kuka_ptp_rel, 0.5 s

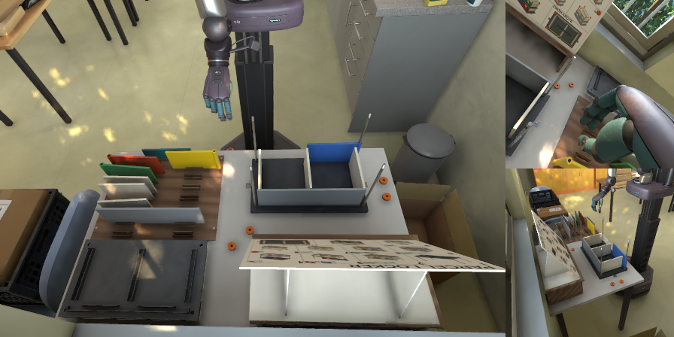R joints 33 42 16 137 -5 -35 -17, 413 -61 290, 3 -1 -100, 100 -4 3, 13, tips 15 33 124, 24 61 126, 6 61 126, -10 40 66, -21 39 60. Torso joints 926. Base. Camera 1058 71 917, -57 -6 -82, -3 100 -6

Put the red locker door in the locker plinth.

PTP_REL {A1 20.63, A2 7.39, A3 2.76, A4 -12.88, A5 -24.30, A6 10.53, A7 5.36}
GRIP(12.8)
